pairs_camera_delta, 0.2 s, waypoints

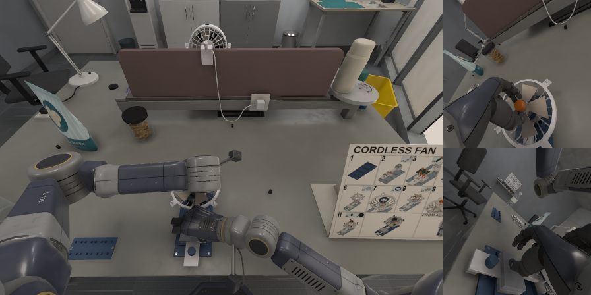R -103 243 550, -45 42 79, -85 -46 -25, 27, tips 15 27 124, 24 69 125, 6 69 125, -10 40 66, -21 39 60. L -84 113 607, 1 66 75, 54 63 -56, 31, tips 15 -24 124, 24 -70 125, 7 -69 125, -10 -41 66, -21 -39 59. Base. Head 0 48. Camera 623, 0 -67 -74

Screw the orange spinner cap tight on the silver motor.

R: position x=+0 y=+3 z=+4 rotation rx=+0.0 ry=+0.2 rz=-0.2 grip=+3 thumb thumb_x=+0 thumb_y=-3 thumb_z=+0 ring ring_x=+0 ring_y=+0 ring_z=+0 little little_x=+1 little_y=+0 little_z=+0 | L: position x=+0 y=+0 z=+0 rotation rx=-0.2 ry=-0.2 rz=+0.1 thumb thumb_x=+0 thumb_y=+1 thumb_z=+0 index index_x=+0 index_y=-1 index_z=+0 ring ring_x=+0 ring_y=+0 ring_z=+0 little little_x=+0 little_y=+0 little_z=+0 | base forward=+0 left=+0 turn_left=+0.0 | head pan=-0.1 tilt=+0.0
